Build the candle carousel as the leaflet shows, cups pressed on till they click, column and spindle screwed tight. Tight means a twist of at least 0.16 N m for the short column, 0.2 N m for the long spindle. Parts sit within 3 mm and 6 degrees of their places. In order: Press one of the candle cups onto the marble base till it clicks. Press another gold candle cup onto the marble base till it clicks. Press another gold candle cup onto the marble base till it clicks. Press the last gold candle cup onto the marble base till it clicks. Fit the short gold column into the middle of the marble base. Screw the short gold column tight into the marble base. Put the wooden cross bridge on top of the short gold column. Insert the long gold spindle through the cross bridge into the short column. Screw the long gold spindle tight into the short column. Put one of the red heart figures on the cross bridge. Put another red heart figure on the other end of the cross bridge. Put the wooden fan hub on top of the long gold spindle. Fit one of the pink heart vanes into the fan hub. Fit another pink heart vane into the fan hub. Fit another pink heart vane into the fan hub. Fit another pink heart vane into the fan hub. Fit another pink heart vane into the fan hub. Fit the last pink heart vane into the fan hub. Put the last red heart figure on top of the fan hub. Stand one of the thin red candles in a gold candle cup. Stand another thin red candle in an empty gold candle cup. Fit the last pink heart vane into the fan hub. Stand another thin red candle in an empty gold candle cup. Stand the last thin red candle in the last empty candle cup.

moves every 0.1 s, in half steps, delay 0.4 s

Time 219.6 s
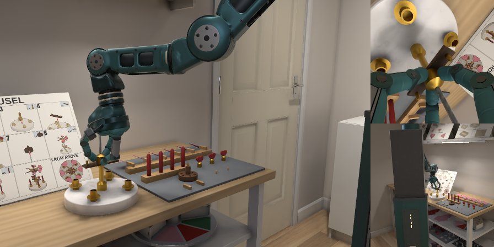C511 R447562452472590533440457567018t500486650i514508651m482511653e515490425

Rt500522487i469484476m538479470
Ri468484475m538479469
Ri468484475m539478468
Rt500516491i474488483m532482478
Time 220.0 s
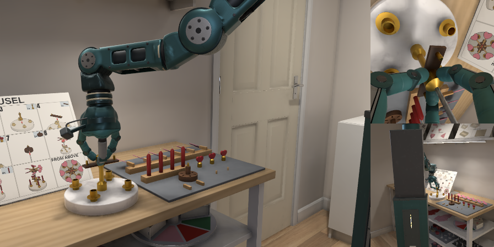C511 R446562451485590541468457585018t500486650i513508651m480511653e511486425

Rt500506498i490495496m512493495
Rt500499500i500500501m499500500
Rt500498500i501500500
R503498506502504500500t500498500i501501499m499500499
Rt500498499i501500498m499501499
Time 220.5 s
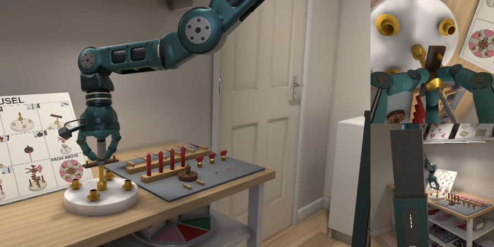C511 R446562451486590540470457585018t500487650i514508651m480512653e511486425

Rt500495500i503502499m497502500
Rt500493501i504503500m498501500
Rt500492502i505503500m500500499
Rt500495502i503502501
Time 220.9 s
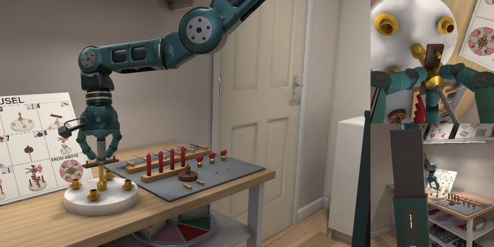C511 R446561451486590541472457585024t500484650i517510653m479512653e511486425

Rt500498501
hold
hold
R500480500
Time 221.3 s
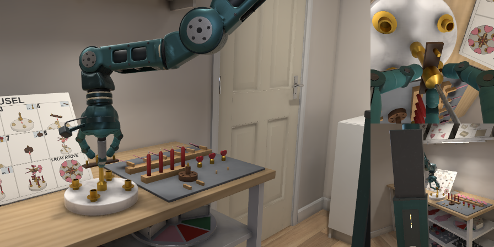C511 R446561452487590542472456585034t500475652i522512652m477513653e511486425

R503460496
R507452479
R516458456
R528466443494508501500
R540472443488520502500
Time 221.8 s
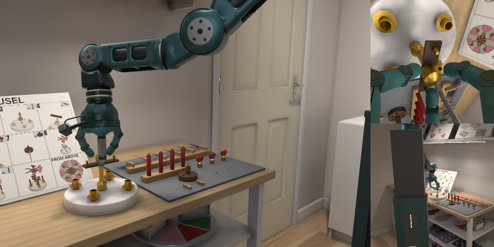C511 R446559452486590542472456585035t500474652i523513653m478513652e511487425

R551474466477536503500
R559474494469550504500
R558474518463556503500
R553476527464556501500
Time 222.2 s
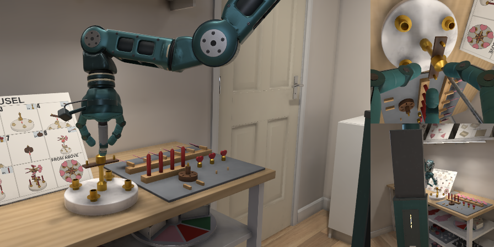C511 R451550443487591539476459588035t500474652i523513653m477513652e517492420

R547478528466554499500
R541480528468550498500
R533482525474540497500
R526486520480530497500
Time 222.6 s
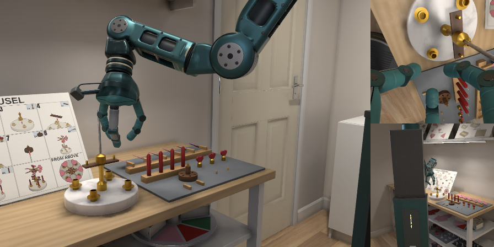C511 R463545442495598521510479597035t500474652i523513653m477513652e526498422

R513492510488516498500
hold
R500500500
hold
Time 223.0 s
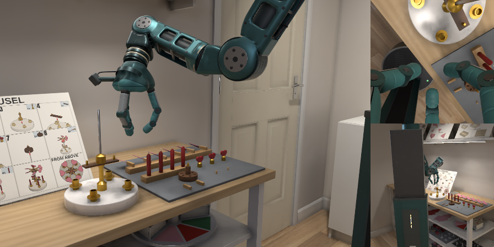C511 R470541446501600502539498592035t500474652i523513653m477513652e532500429

B499500499
B493500490
B481500473
R504498503 B468501454
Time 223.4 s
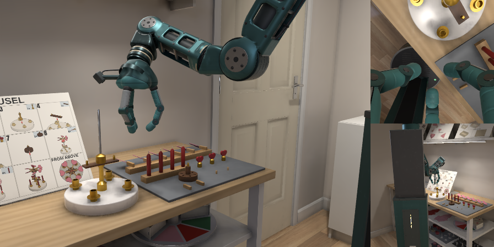C511 R472540447501600497545502589035t500474652i523513653m477513652e533500430

B460502441
R514494504 B457503436
B458502440
B465502452
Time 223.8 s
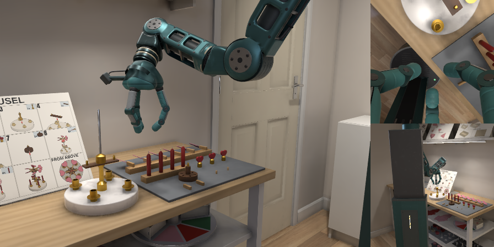C511 R476541450502600497548501588035t500474652i523513653m477513652e537500432

B477501468
B491500485
R488504498 B502500492
B511500483
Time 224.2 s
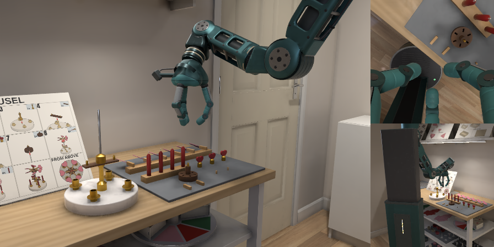C511 R507540470500600497564502577035t500474652i523513653m477513652e559500439

B518500467
R501502504 B523499453
B528499442
B532498434
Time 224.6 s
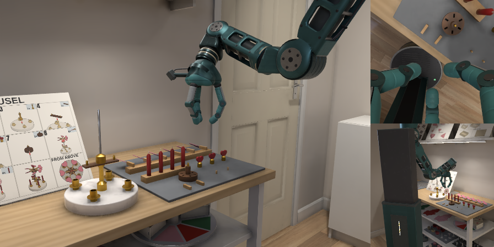C511 R514540474500600497567502574035t500474652i523513653m477513652e567500441

B536498428
B538498424
R500500502 B539498422
B538497422
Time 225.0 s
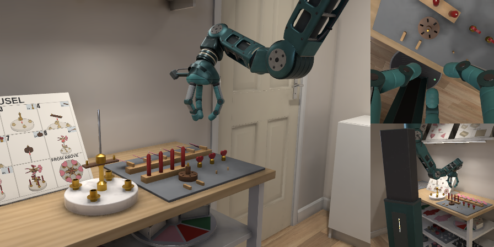C511 R514540489500600497576502565035t500474652i523513653m477513652e564500450

B536498425
B533498433
B530498440
B525499449
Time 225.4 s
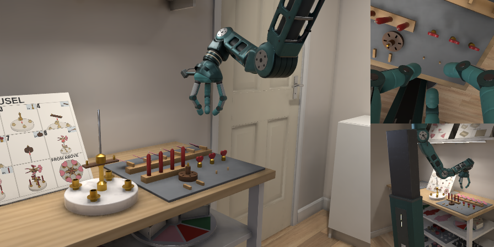C511 R521540518500600497590502545035t500474652i523513653m477513652e560500465

R498500498 B519499463
B512499476
R501498496 B505500489
R501496496
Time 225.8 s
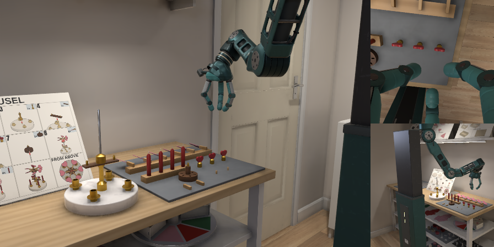C511 R533540539499600497596502526035t500474652i523513653m477513652e561500480

hold
hold
hold
hold
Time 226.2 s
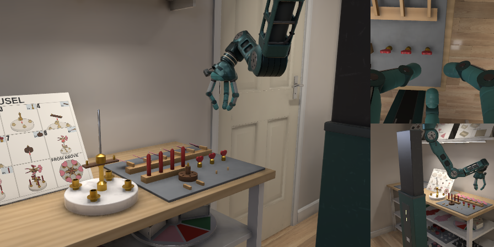C511 R537541545499600497598502520035t500474652i523513653m477513652e561500486

hold
hold
R500500498
hold
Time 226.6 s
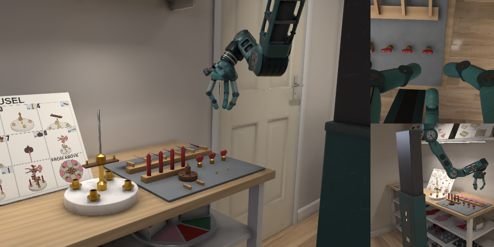C511 R537540544499600497598502521035t500474652i523513653m477513652e561500486

hold
R501522496496506503500
R502546488493512509500
R505574480488518513500
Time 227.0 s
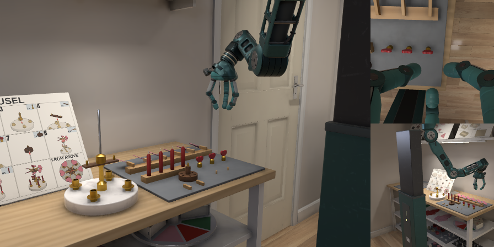C511 R536540544499600497598502521035t500474652i523513653m477513652e561500486

R505592474486522514500
R505604474486522514500
R505602478488520513500
R504586486493516509500
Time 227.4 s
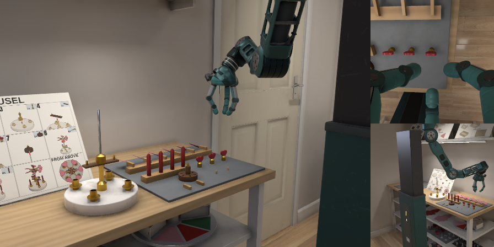C511 R536547543494600494599507515035t500474652i523513653m477513652e562501485

R501564490495510505500
R501534496
hold
R500500500
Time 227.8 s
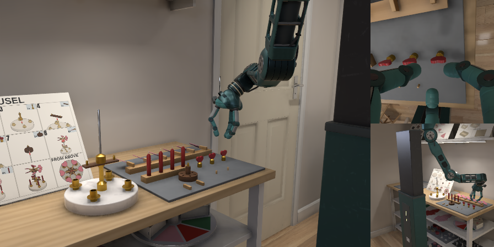C511 R537568538483597485599517499035t500474652i523513653m477513652e565503481

hold
R500502500
R500514500
R500530500
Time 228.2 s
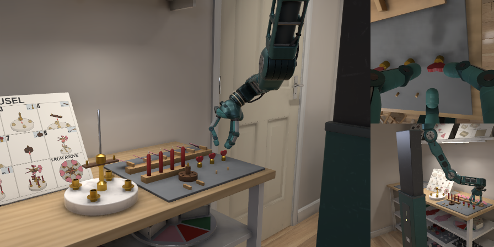C511 R537574537481597484598518496035t500474652i523513653m477513652e566502482

R500540500
R500544500
R500540502
R500530500
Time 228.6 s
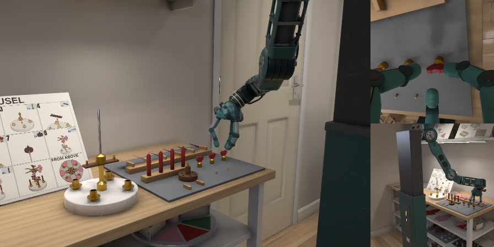C511 R537576537481597484598518496035t500474652i523513653m477513652e566502482

R500516500
hold
hold
hold
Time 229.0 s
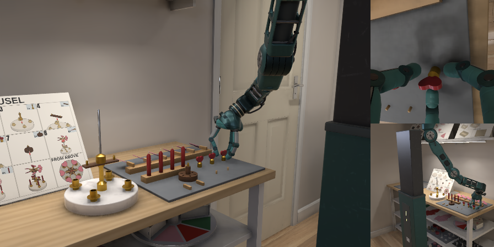C511 R537585537481597484598518496035t500474652i523513653m477513652e566499487

Rt500504500i498499501m503498500
hold
Rt500505500m504498500
Rt500504500i498499501m504498500
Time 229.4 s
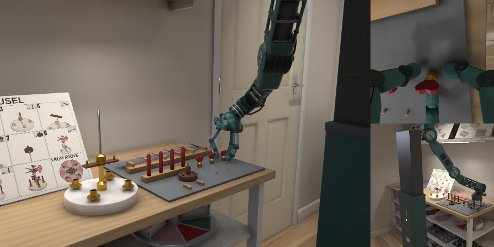C511 R538585537482597485598518496033t500474652i520512651m477513652e566498489

Rt500504500i498499501
Rt500504500i498499501m504498500
Rt500504500i497498501m504498500
Rt500504500m504498500
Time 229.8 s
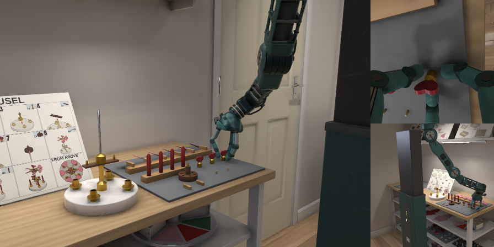C511 R538586538482597485598518496027t500479652i519511651m481511652e566498489

Rt500505500i497498500m504498500
Rt500499500i496498500m499500500
hold
Ri497498501
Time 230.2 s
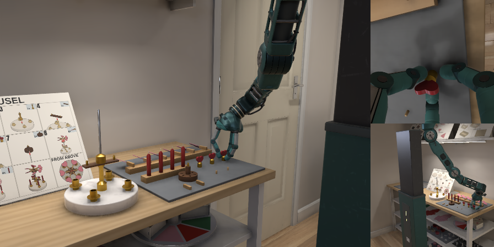C511 R538585538482597485598518496019t500484652i517510652m485509652e566498489

Ri497498501
Ri497498501
Ri496498500
Ri496498500
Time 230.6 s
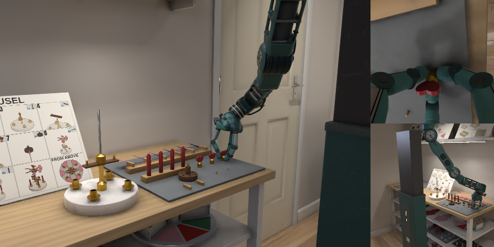C511 R537586537482597485598518496017t500483653i513508652m484509653e566498489

Rt500502499i498499499m502499499
Rt500505498i495497497m506497497
Rt500508496i491495494m510494495
Rt500508496i489494494m510494495
R499494496
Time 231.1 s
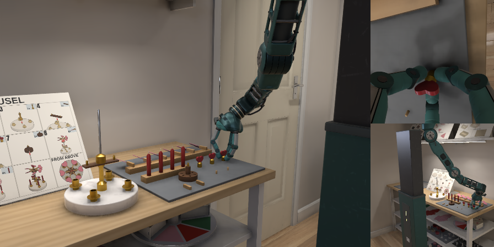C511 R538586537482597485598518496015t500483653i510506653m484509653e566498489

R499482496
R499470496
R499464494t500507497
R498470498
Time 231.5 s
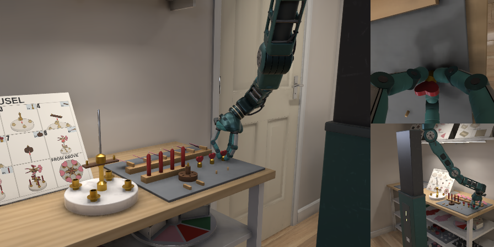C511 R537586537482597485598518496011t500485652i510506652m486508651e566498489

hold
hold
hold
hold
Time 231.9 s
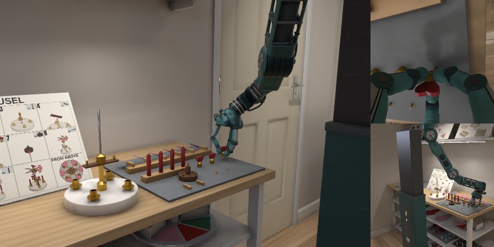C511 R537582537481597484598518496011t500485652i509505652m486508651e566501485

R488478496502506500500
R473454492504510503500
R453436477505510505500
R437432461506508503500
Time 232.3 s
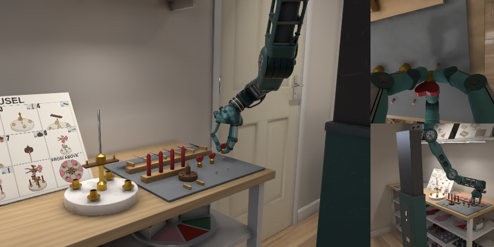C511 R537579537482597484598518496011t500485652i509505652m486508651e566501484

R419438441504506503500
R409450427
R406462417498500500500
R409470413
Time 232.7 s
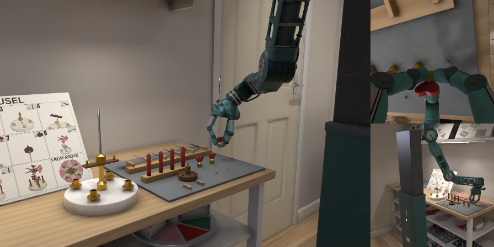C511 R532571535479597488598520491011t500485652i509505652m486508651e564505476

R407476413498496498500
R407480411498496498500
R409482411498496498500
R409484411498494500500
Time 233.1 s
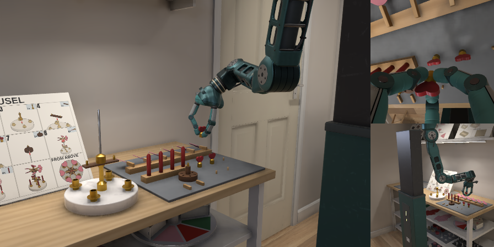C511 R516561523479597490597520489011t500485652i509505652m486508651e561509461

R409488409498494500500
R409490409498494498500
R407492411498494498500
R407496411498494498500
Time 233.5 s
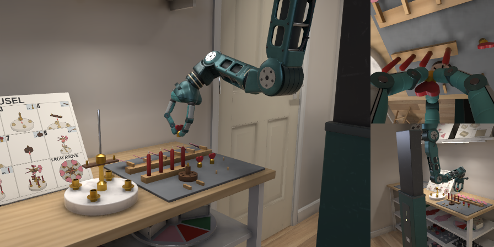C511 R495555502482598489598517491011t500485652i509505652m486508651e560511453

R411500413
R420506421500496500500
R434510437500496500500
R452512455
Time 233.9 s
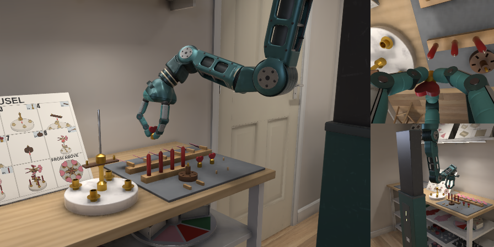C511 R476553482485598487599515495011t500485652i509505652m486508651e555510451

R475508476
hold
hold
hold
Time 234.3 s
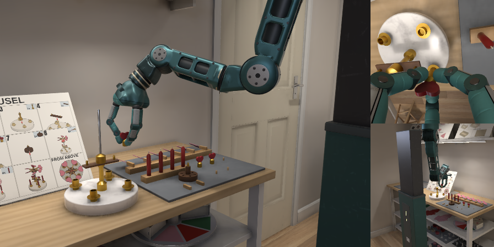C511 R461554467486598487599514498011t500485652i509505652m486508651e546509451

R500500502
R498502500
R491508491500500498500
R486514484
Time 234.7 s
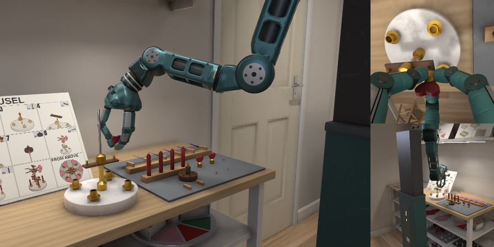C511 R456555462486598487599514499011t500485652i509505652m486508651e544508450

R487516488500500498500
R495516495
R500516500i492495495m510495495
R502514500
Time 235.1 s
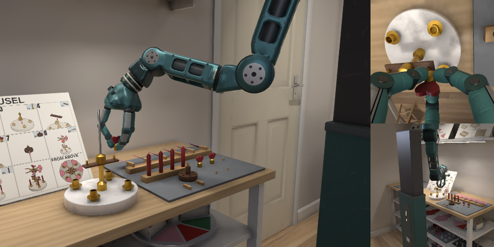C511 R455556462486598487599514498011t500485652i509505652m486508651e544508450

Rt500506497i493495496m509496496
Rm509496496
Rm509496496
Rm509496496
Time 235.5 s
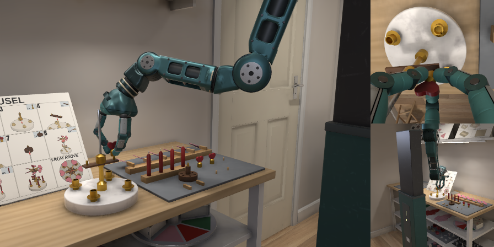C511 R454559460487598487599513499011t500485652i509505652m486508651e542508450

Rm509496496
R500502500m509496496
R500508500m509496496
R500510500m509496496
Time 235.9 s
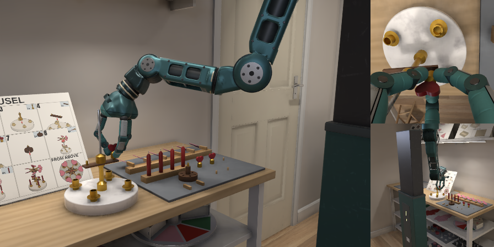C511 R454560460487598487599513499011t500485652i509505652m486508652e542508450

R500508500m509496496
Rm509496496
Rm510496495
Rt500507497i491494495m511496495
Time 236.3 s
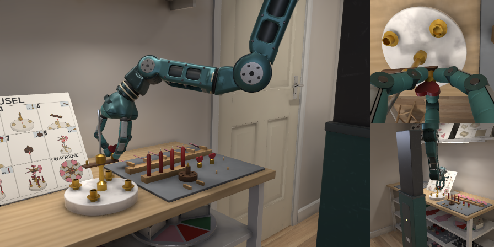C511 R454561460487598487599513499011t500485652i509505652m486508652e542508450

Rt500505498i494496496m508497496
Rt500501499i498499499m502499499
Rt500499500i501500500m499500500
Rt500499500i501501500m499501500
Rt500498500i502501500m498501500
Rt500498500i503502500m498501500
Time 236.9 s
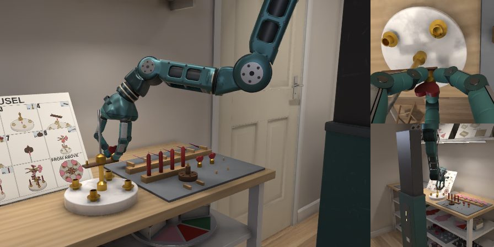C511 R454562460487598487599513499011t500485651i509505652m486508651e542508450

R500500500t500494500i509505501m495503500
Ri512507501
Ri509505501m497502501
Rt500499501i504502501
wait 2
